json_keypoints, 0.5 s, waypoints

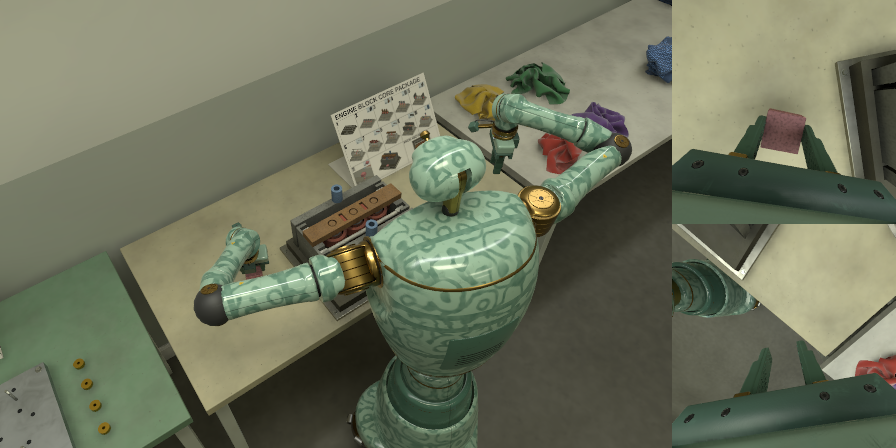R 346 -328 1108, 1 -1 -100, 93 -36 1, 36. L 396 442 902, 28 -4 -96, -17 -99 0, 49. Base. Camera -618 472 2221, 63 -19 -76, -33 -94 -4
{"right": {"points": [344.8, -327.4, 1227.5, 319.8, -318.3, 1107.2, 371.9, -338.6, 1107.8]}, "left": {"points": [362.6, 446.8, 1017.3, 389.9, 407.7, 901.9, 401.5, 475.5, 902.2]}, "base": [0.0, 0.0, 0.000]}

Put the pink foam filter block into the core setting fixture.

{"right": {"points": [345.1, -327.7, 1227.3, 320.1, -318.6, 1107.0, 372.1, -338.9, 1107.6]}, "left": {"points": [363.0, 446.5, 1017.4, 391.1, 412.7, 902.0, 400.9, 469.9, 902.3]}, "base": [23.2, -73.9, 0.145]}
